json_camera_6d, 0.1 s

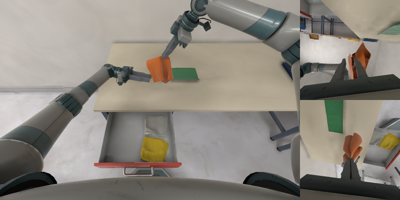R 75 -224 625, -40 40 83, -4 89 -45, 2. L -9 -128 729, 97 20 -17, 26 -60 76, 33. Base. Head 0 55. Camera 1508, 0 -57 -82
{"right": {"position": [0.075, -0.224, 0.625], "rotation": [0.916, 0.212, 0.340, -0.040, 0.893, -0.448], "gripper": 0.002}, "left": {"position": [-0.009, -0.128, 0.729], "rotation": [-0.052, 0.773, 0.633, 0.257, -0.602, 0.756], "gripper": 0.033}, "base": [0.000, 0.000, 0.000], "head": [0.001, 0.959]}

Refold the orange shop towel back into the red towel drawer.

{"right": {"position": [0.075, -0.224, 0.625], "rotation": [0.917, 0.211, 0.339, -0.039, 0.893, -0.448], "gripper": 0.000}, "left": {"position": [-0.007, -0.128, 0.729], "rotation": [-0.052, 0.773, 0.633, 0.257, -0.602, 0.756], "gripper": 0.033}, "base": [0.000, 0.000, 0.000], "head": [0.000, 0.959]}
